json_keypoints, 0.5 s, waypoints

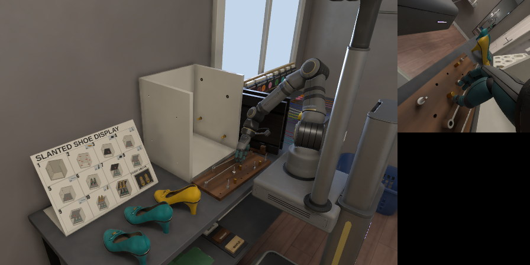R 332 9 73, 0 0 -100, 1 100 0, 22, tips 13 22 104, 20 56 105, 5 56 105. Base. Camera -232 986 773, 58 -68 -45, -76 -65 2
{"arm": {"points": [331.9, 9.5, 192.8, 331.5, -11.7, 72.8, 332.1, 30.0, 72.7], "thumb": [12.5, 21.9, 104.1], "index": [19.9, 56.1, 105.4], "middle": [5.0, 56.3, 105.2]}, "base": [0.0, 0.0, 0.000]}

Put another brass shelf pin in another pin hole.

{"arm": {"points": [332.5, 10.7, 157.5, 332.5, -10.6, 37.5, 332.7, 31.2, 37.4], "thumb": [12.5, 21.7, 104.1], "index": [20.0, 55.6, 105.4], "middle": [5.0, 56.7, 105.2]}, "base": [-0.1, 0.2, 0.001]}
